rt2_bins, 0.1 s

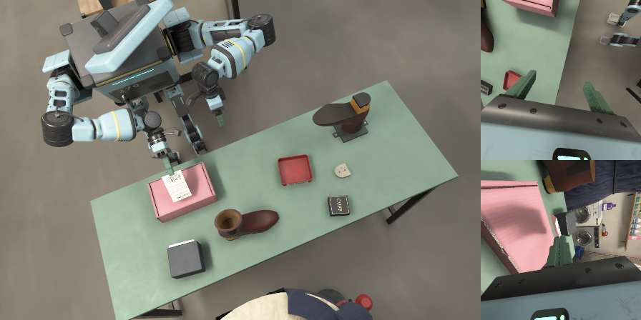R 553 5 188, 87 0 -49, 49 0 87, 0. L 422 255 248, 14 0 -99, -99 1 -14, 92. Base. Camera 1157 187 1376, -42 6 -91, 36 93 -10

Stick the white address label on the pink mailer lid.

0 128 128 128 128 128 128 254 128 128 128 128 128 128 41 128 128 128
